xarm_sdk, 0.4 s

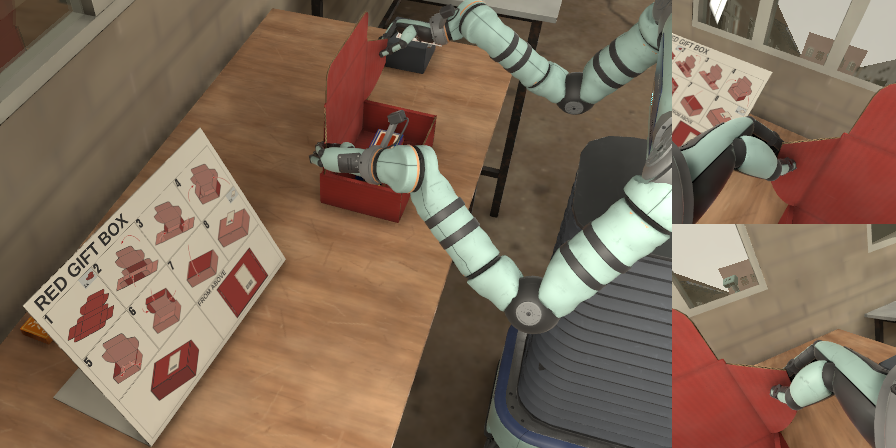R 631 -170 185, 54 72 -43, 80 -60 0, 0, tips 12 33 103, 19 42 105, 3 44 105. L 637 162 185, 51 -75 -43, -82 -57 0, 0, tips 12 -37 104, 18 -46 105, 3 -49 105. Base. Camera 304 1119 1033, 22 -66 -72, -95 -32 0
right.set_servo_cartesian([630.6, -169.6, 185.3, 179.8, -64.7, 53.4])
right.set_gripper_position(0)
right.move_thumb(12.0, 32.5, 103.4)
right.move_index(18.5, 41.8, 105.5)
right.move_middle(3.3, 44.2, 105.4)
left.set_servo_cartesian([636.7, 161.7, 184.8, -179.8, -64.8, -55.8])
left.set_gripper_position(0)
left.move_thumb(11.9, -36.7, 103.6)
left.move_index(17.6, -46.2, 105.4)
left.move_middle(3.1, -48.6, 105.1)
base.move(0.0, 0.0, 0.0)

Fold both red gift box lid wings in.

right.set_servo_cartesian([617.9, -156.6, 183.7, 179.3, -65.0, 45.3])
right.move_thumb(16.4, 48.0, 97.1)
right.move_index(16.2, 29.3, 100.1)
right.move_middle(3.9, 36.6, 101.7)
left.set_servo_cartesian([623.9, 148.6, 182.8, -180.1, -65.1, -46.3])
left.move_thumb(15.7, -49.5, 98.6)
left.move_index(16.7, -34.7, 100.2)
left.move_middle(3.6, -41.4, 102.1)
base.move(0.0, 0.1, 0.0)
